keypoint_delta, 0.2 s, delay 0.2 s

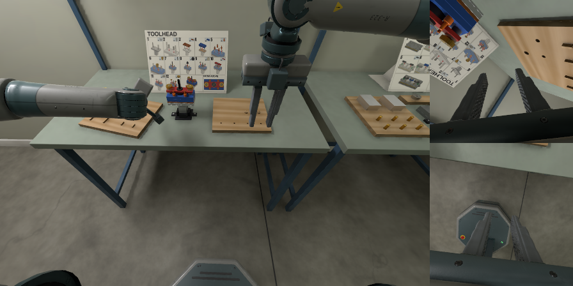R 124 316 350, 0 100 -1, 100 0 -3, 35. L -292 395 590, -29 46 84, -54 65 -54, 52. Base. Head 2 49. Camera 1401, 0 76 65, 100 0 0

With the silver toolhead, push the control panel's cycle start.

R500500500 L532501471512442546565485504 B500500500
